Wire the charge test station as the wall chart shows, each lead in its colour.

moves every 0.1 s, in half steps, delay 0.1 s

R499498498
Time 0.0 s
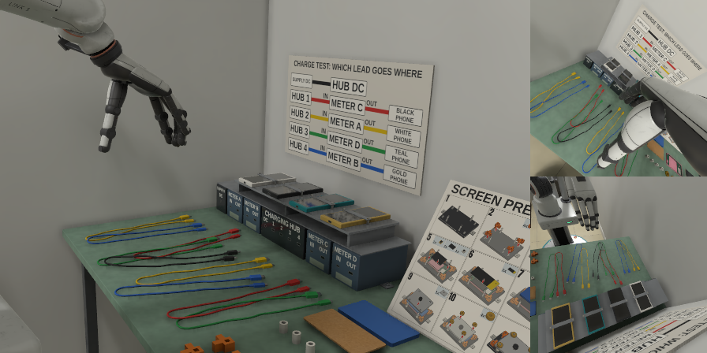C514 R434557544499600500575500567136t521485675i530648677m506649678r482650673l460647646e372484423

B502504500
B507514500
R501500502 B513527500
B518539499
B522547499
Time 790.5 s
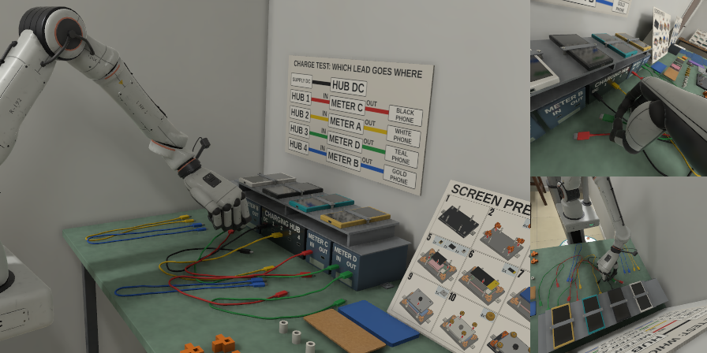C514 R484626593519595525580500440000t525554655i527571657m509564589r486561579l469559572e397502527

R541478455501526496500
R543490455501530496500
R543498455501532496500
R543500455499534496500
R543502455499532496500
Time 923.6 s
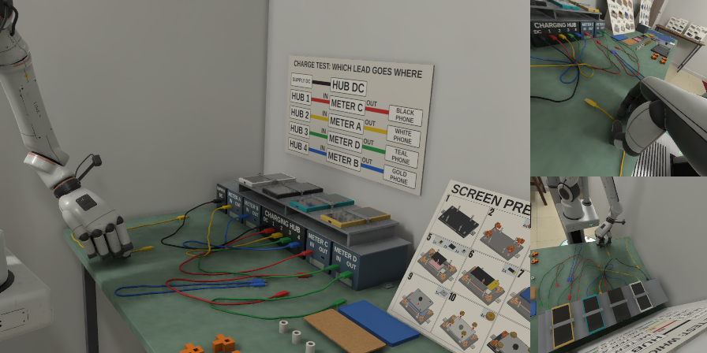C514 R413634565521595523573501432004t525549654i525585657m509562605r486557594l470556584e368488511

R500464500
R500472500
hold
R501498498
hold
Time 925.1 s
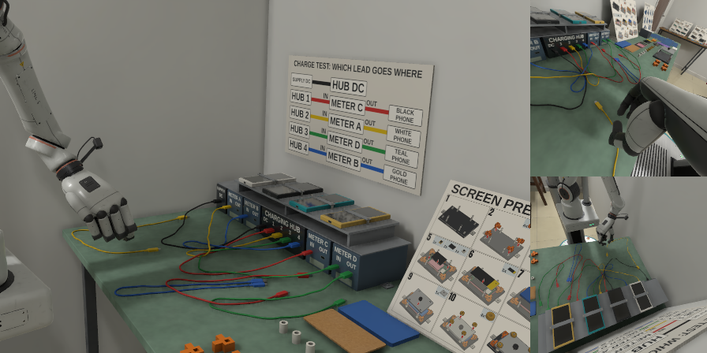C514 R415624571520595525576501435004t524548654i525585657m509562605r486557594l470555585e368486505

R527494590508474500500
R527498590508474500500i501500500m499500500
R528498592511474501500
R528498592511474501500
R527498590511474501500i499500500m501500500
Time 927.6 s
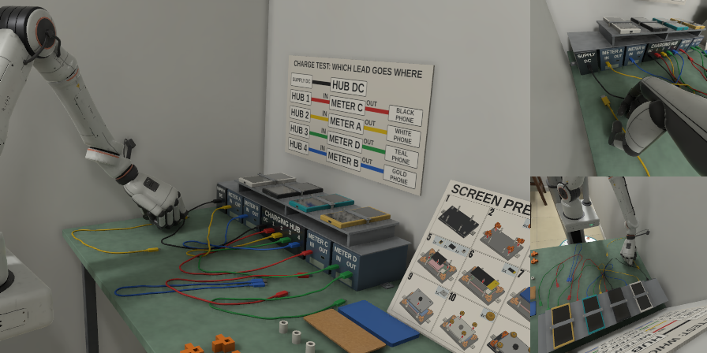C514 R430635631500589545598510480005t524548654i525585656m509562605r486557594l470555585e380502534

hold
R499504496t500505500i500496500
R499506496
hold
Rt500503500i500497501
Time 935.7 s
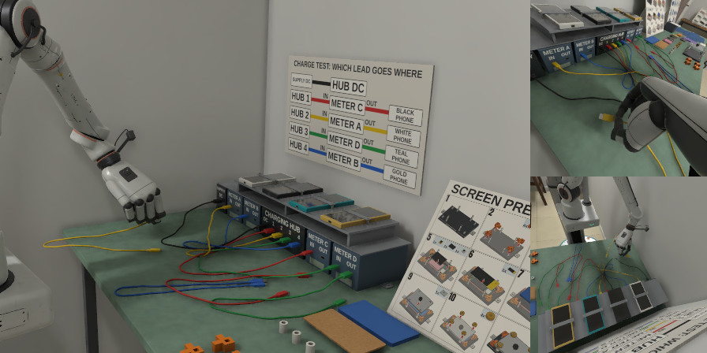C514 R424628610510594531579511440000t524557655i527574657m510562591r486559581l469559573e374497529

R567466523504520505500m500502498
R580478527504528507500r500502499
R589490529507532509500
R594498532508532508500
R596500531508532508500
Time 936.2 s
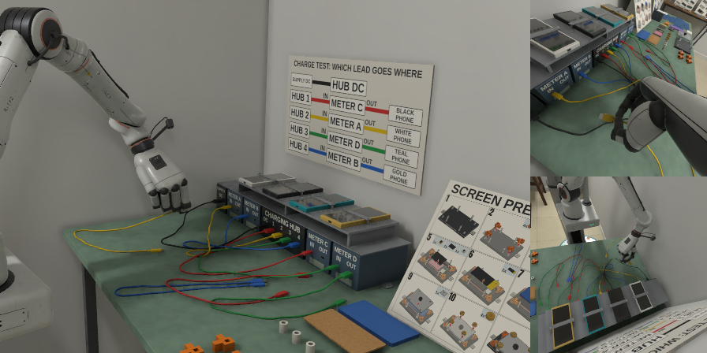C514 R445622618511594532562519424000t524557655i527574657m510564589r486561579l469559572e383502534

R592500530508532506500
R584504526509528504500
R571510524507520502500
R557516519504512501500
R543518519504506499500
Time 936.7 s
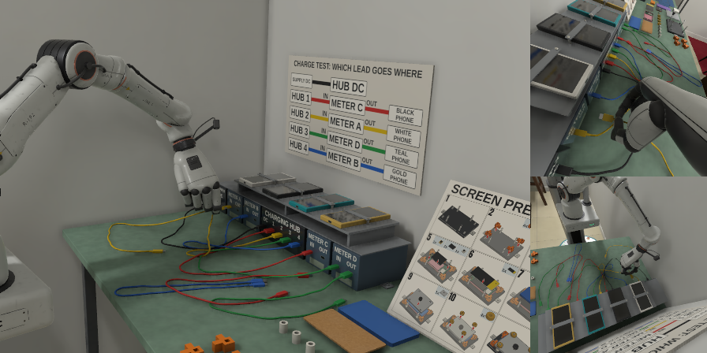C514 R468624626514593534540526412000t524557655i527574657m510564589r486561579l469559572e397518544

R530514517
R518508512
hold
hold
hold
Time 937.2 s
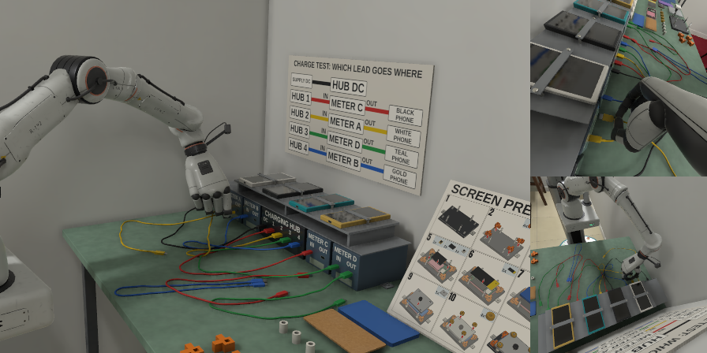C514 R473627630515593535538527412000t524557655i527574657m510564589r486561579l469559572e401526548

hold
hold
hold
R501496504
R503494510
R507496509
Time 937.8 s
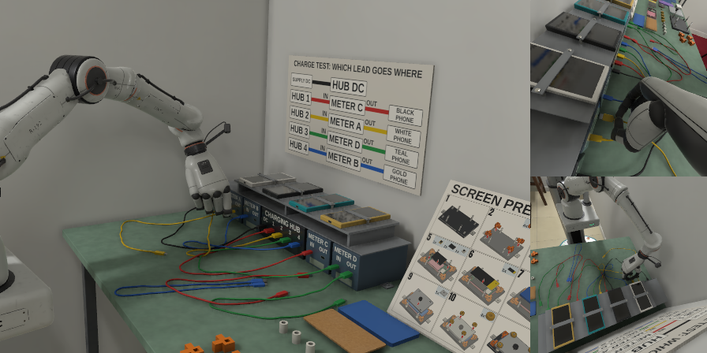C514 R474627630515592535538527412000t524557655i527574657m510564589r486561579l469559572e401526548

R508498506
hold
R504496499
hold
R504498499
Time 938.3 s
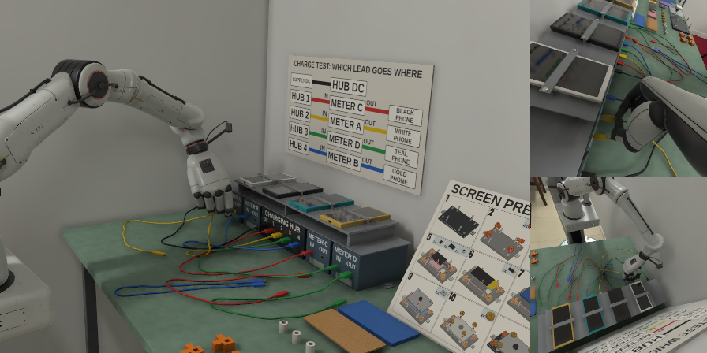C514 R475627632515593535538527412000t524557655i527574657m510564589r486561579l469559572e402528549

hold
hold
R501496498
R499496496502498499500
R501494496500494500500
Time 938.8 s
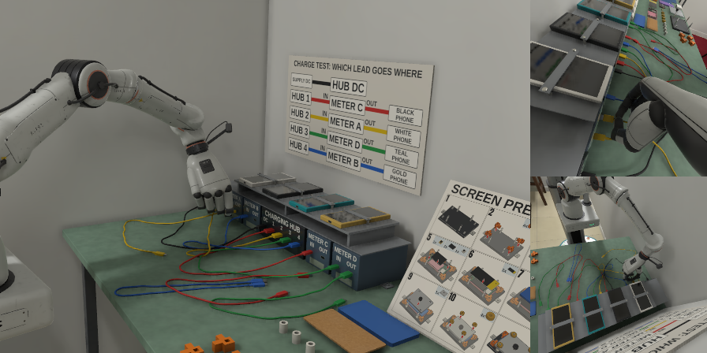C514 R474627632515592535539527412000t524557655i527574657m510564589r486561579l469559572e402527549

R502492493500490500500
R501494496500492500500
hold
R499498498
hold
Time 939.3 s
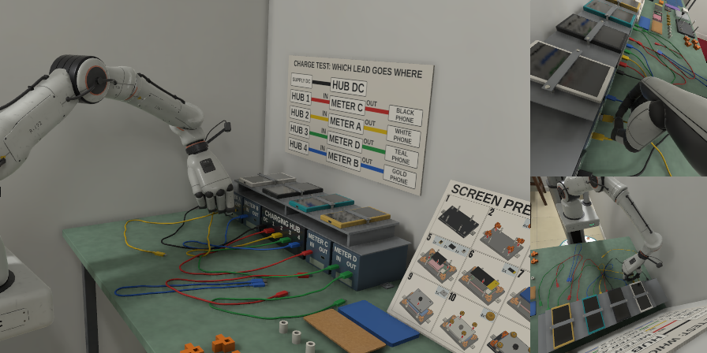C514 R475626631513592536543527414000t524557655i527574657m510564589r486561579l469559572e401525548

hold
R501498496500504500500
R499498496500508500500
R499498498500510500500
R499498498502510499500
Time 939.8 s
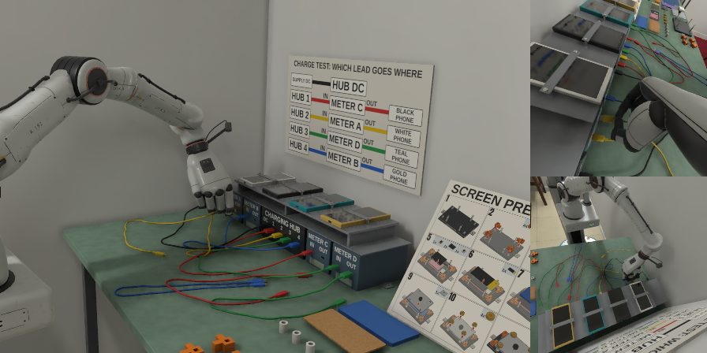C514 R474626631515593535540527412000t524557655i527574657m510564589r486561579l469559572e402526548

hold
R499498498501502502500
R499498498
R501498498500500500500
hold
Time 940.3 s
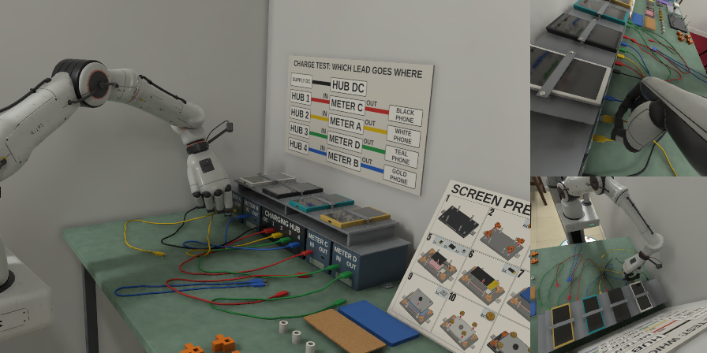C514 R475626631516592535536527411000t524557655i527574657m510564589r486561579l469559572e402528549

hold
hold
R501496496
hold
R501496496
R501496496
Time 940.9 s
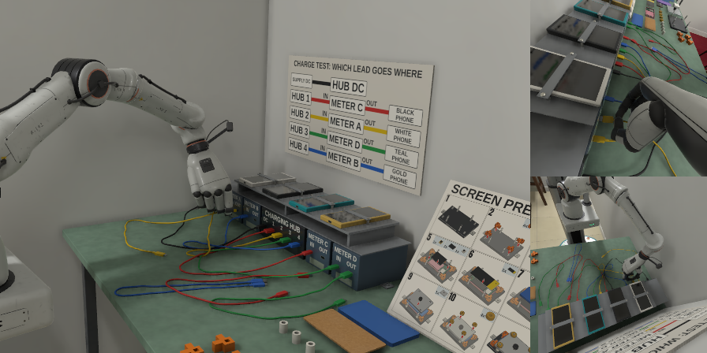C514 R475626631516592535536527411000t524557655i527574657m510564589r486561579l469559572e402527549

hold
hold
hold
R501498498
R502498499
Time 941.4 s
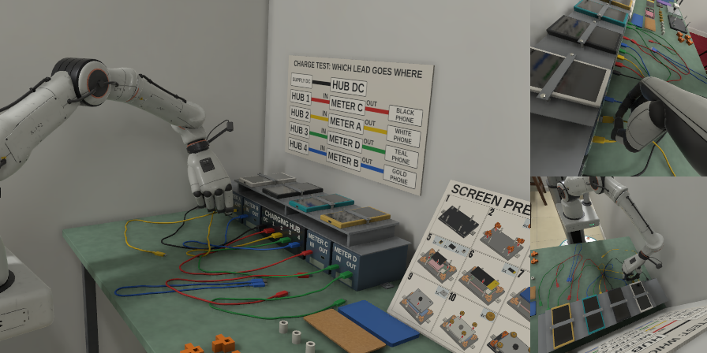C514 R475625631516592535536527411000t524557655i527574657m510564589r486561579l469559572e402527549

R502498501
R503500503
hold
R502498499
hold
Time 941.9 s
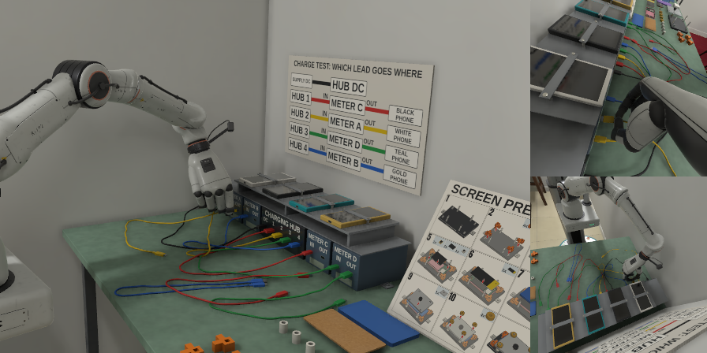C514 R475626631516592535536527411000t524557655i527574657m510564589r486561579l469559572e402528549

hold
R502498499500498500500
R502500501500496500500
R503500503500494500500
R503500503500494500500
hold
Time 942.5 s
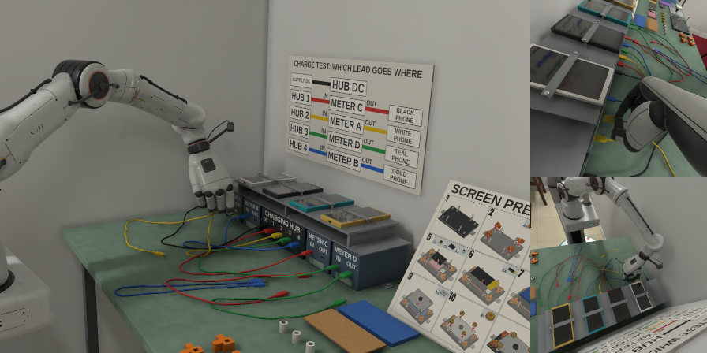C514 R475626632514593535539527412000t524557655i527574657m510564589r486561579l469559572e402528549

hold
hold
R504498499
R504498501
R507500502
R507500502
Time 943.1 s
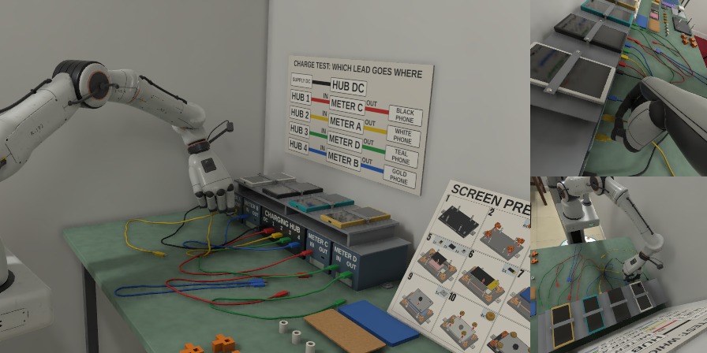C514 R475626632514593535540527412000t524557655i527574657m510564589r486561579l469559572e402529550

hold
R507498502
hold
hold
R509496504
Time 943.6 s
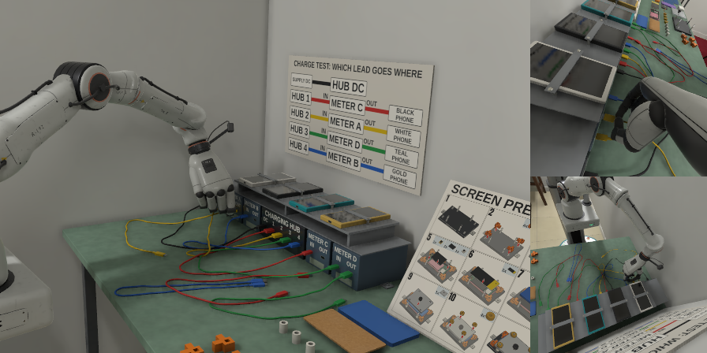C514 R476626633514593535540527412000t524557655i526574657m510564589r486561579l469559572e403529550

R512496505
hold
hold
hold
hold
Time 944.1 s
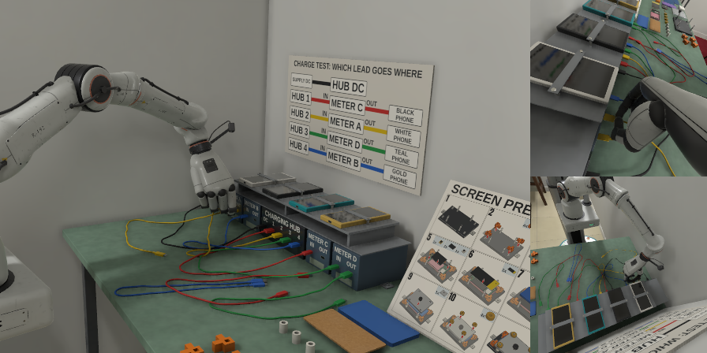C514 R476627633514593535540527412000t524557655i526574657m510564589r486561579l469559572e403530550

hold
R501496496t503516491i503485490m500499502r500500501l501500501
R498496494t502505495i501496495m499501505r500500505l502497504
R498496494t501494499i499508499m499498512r500497511l502496508
R499498496t500491500i498511500m499500511r500498507l501497511
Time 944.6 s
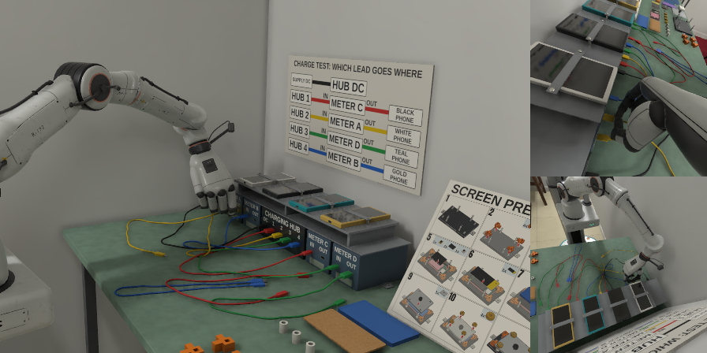C514 R476626633514593535540527412000t524557655i527574657m509564591r486561581l469559573e403529550

R496500499495500495500t500489501i498512501m500498510r500499504
R494502500487500491500t500494501i499506501r500500503
R492504500485500490500t500498500i500501500m500500502
R492504500485500490500m500500502r500500503l500500501
R496504499r500499502
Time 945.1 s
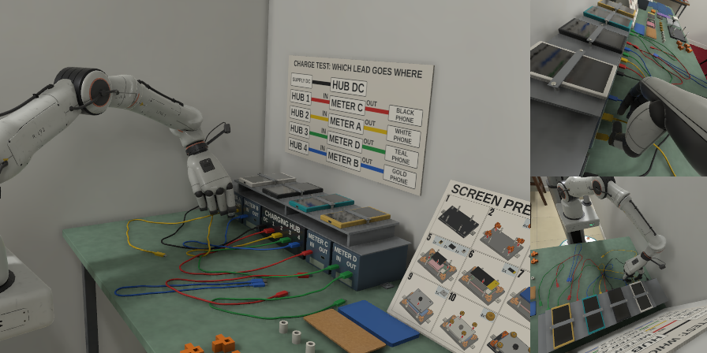C514 R475627633519594528541518411006t525547655i525586657m509562604r486558591l470555584e401533553

R498502499r500499502
hold
hold
hold
R488470480t500502500i500498500
R480448458t500503499i500497499m500500499l500500499
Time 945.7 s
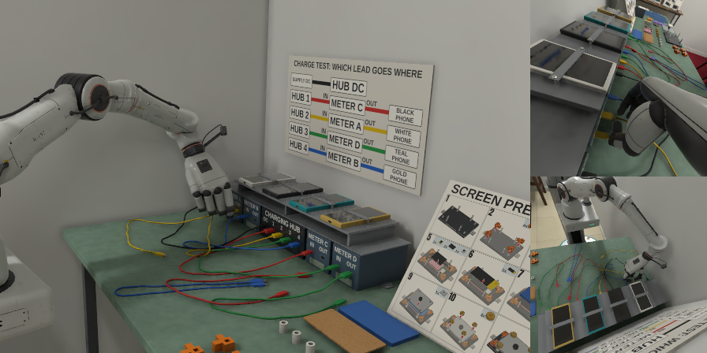C514 R475628633521595524542514410005t524547654i526586657m509562606r486557593l470555585e401536554

R500456432500504500500t500502500i500499500m499500500l501500500
R529488411498508501500t500502499i500497499m500500499l501500499
R545502400498508501500t500500501i499500500m500500501l501500500
R545500400500508500500
R542496399500508500500
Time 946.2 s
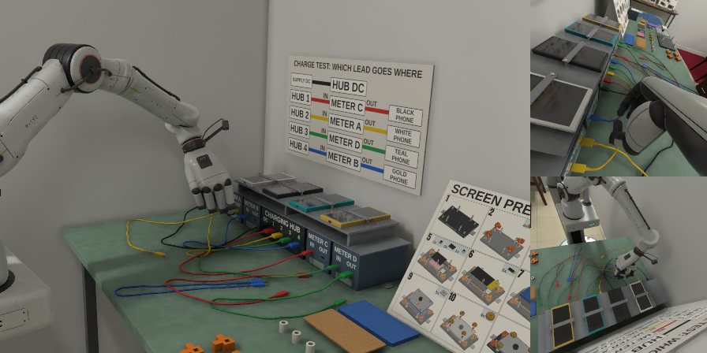C514 R478621614523594524539514409001t525550654i525583656m509561605r486557593l470555584e400518543

R543498401498508501500
R545500400498508501500
R545500400498506501500
R543498401498506499500
R543498401498508499500
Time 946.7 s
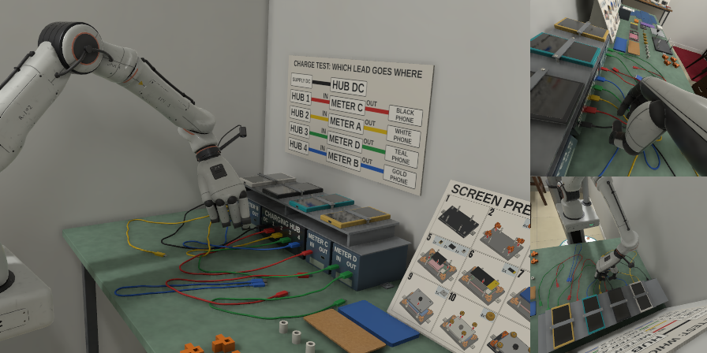C514 R490621587524594523533515407002t524549655i525584656m509561606r486557593l470555584e404508530

R543498403499508498500
R545498400499508498500
R543500401498508501500i501500500
R542500405498506501500m499500500
R540506412499506498500
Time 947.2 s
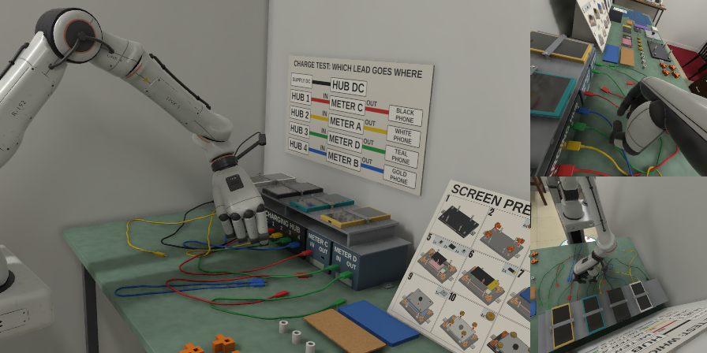C514 R503622560525594522527515405002t525549655i525584656m509561606r486557593l470555584e407502518

R536514419498506499500i499500500m500501500
R528524436498506499500m501500500
R520530453
R509518474
R500504494499502498500
